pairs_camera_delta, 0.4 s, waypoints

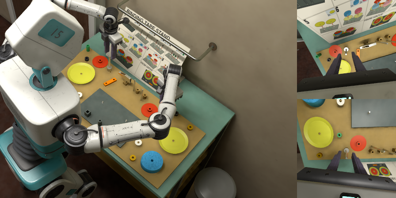R 83 29 1808, -11 57 81, -64 -67 38, 44. L -197 -233 1892, -10 57 82, 64 67 -38, 43. Base. Camera 1574, 11 -57 -82

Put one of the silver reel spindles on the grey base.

R: position x=-6 y=+32 z=+46 rotation rx=+0.1 ry=+0.0 rz=-0.1 | L: position x=+0 y=+0 z=+0 | base forward=+0 left=+0 turn_left=+0.0
